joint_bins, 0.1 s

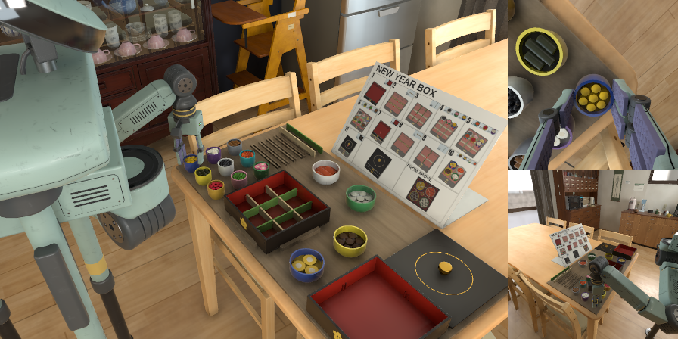R joints -119 75 72 113 98 112 134, 406 419 765, 0 0 -100, -83 55 0, 45. Torso joints 544. Base. Camera 241 -670 1523, 25 76 -60, 94 -34 -3

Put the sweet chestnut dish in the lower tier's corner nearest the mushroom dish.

128 135 128 127 121 126 126 80 130 128 128 128
